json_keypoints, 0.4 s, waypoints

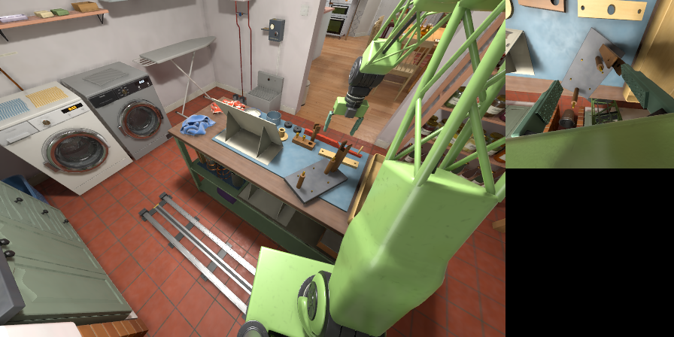R 701 -14 288, 0 0 -100, 0 -100 0, 104. Base. Camera 14 213 766, 61 15 -78, 24 -97 0
{"arm": {"points": [701.1, -13.4, 408.1, 700.9, 48.3, 287.9, 701.0, -75.7, 288.2]}, "base": [0.0, 0.0, 0.000]}

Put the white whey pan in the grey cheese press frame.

{"arm": {"points": [700.7, -13.4, 408.2, 700.7, 48.6, 288.2, 700.7, -75.4, 288.2]}, "base": [-6.1, -17.8, 0.123]}
